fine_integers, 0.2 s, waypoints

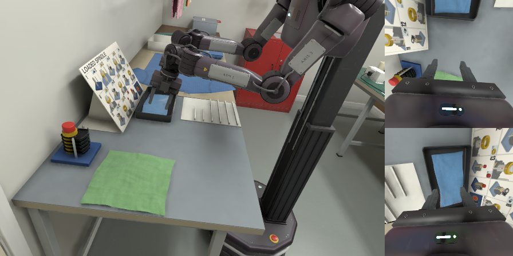R 593 -108 156, 25 0 -97, 97 0 25, 55. L 593 111 157, 24 0 -97, -97 0 -24, 56. Base. Camera 485 948 606, -4 -84 -55, -99 -4 12
59324,-10830,15626,20856,20952,2669,5533,59319,11121,15725,-20921,20905,-2590,5607,0,0,0

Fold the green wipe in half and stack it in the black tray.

59337,-10661,15665,20835,20939,2648,5533,59325,11291,15709,-20935,20912,-2620,5607,-90,5432,-14
